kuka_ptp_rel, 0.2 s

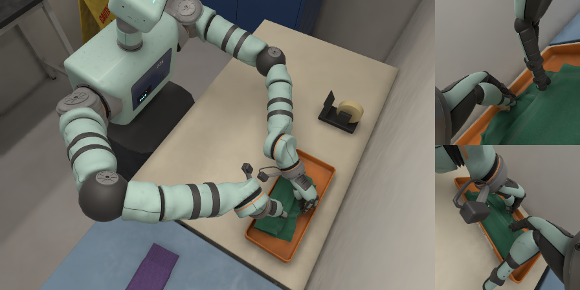R joints 118 60 -110 90 128 -49 41, 595 -138 64, -32 13 -94, 90 36 -26, 81, tips 10 -24 97, 18 94 102, 4 97 104. L joints 94 25 -74 69 55 -62 89, 693 -66 30, 22 -17 -96, -95 18 -25, 0, tips 13 -34 106, 18 -45 106, 2 -38 106. Torso joints 151. Base. Camera 654 -457 883, -28 44 -85, 85 52 -1

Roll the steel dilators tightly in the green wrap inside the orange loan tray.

L: PTP_REL {A1 0.23, A2 -0.65, A3 0.11, A4 -2.08, A5 0.37, A6 1.21, A7 -1.62}
